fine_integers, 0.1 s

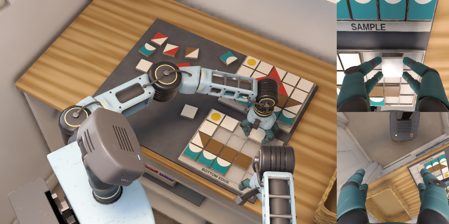R 372 -176 335, 0 0 -100, 0 100 0, 112, tips 19 -66 131, 19 66 131, -19 66 131, -19 -66 131. L 601 119 58, -1 0 -100, 48 -88 0, 41, tips 18 28 130, 19 -30 131, -19 -29 131, -19 29 131. Base. Camera -41 -523 1509, 25 50 -83, 87 -50 -4
37193,-17553,33482,2,-31397,-14,11170,1857,-6584,13116,1857,6568,13122,-1857,6568,13122,-1857,-6568,13122,60088,11909,5794,-30408,-7812,78,4147,1848,2751,13042,1857,-3016,13087,-1857,-2911,13091,-1857,2853,13065,0,0,0

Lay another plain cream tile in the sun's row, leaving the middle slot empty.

37198,-17549,33477,1,-31404,-15,11170,1857,-6583,13117,1857,6567,13123,-1857,6567,13123,-1857,-6567,13123,60163,12038,5370,-30422,-7810,22,2678,1847,1605,12764,1857,-1128,12614,-1857,-938,12589,-1857,1027,12575,2,-2,-1
